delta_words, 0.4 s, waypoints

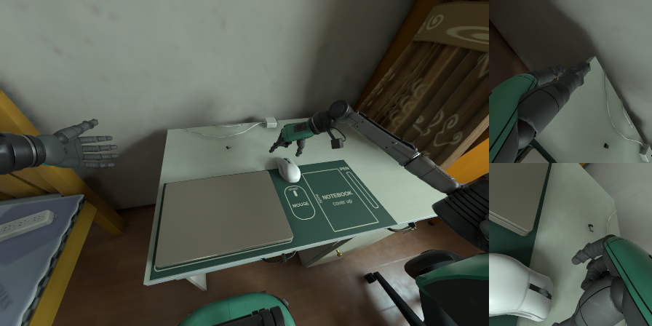R 172 418 448, -6 99 16, -99 -7 8, 60, tips 15 -4 124, 15 98 126, 7 44 74, -10 40 67, -21 39 60. L -317 279 330, 76 25 60, 59 -65 -48, 34, tips 69 -88 87, 32 -133 108, 6 -141 114, -21 -133 109, -46 -112 94. Base. Head -13 36. Camera 1220, 3 74 68, 100 -5 0

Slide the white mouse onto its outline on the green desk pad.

R right 2 up 4 near 13 tipnear 2 cw 18 tipleft 1 open 1t500499500i500500500m500500500l500500500 L right 0t500500500i500499498r500501500l500501500 B500500500
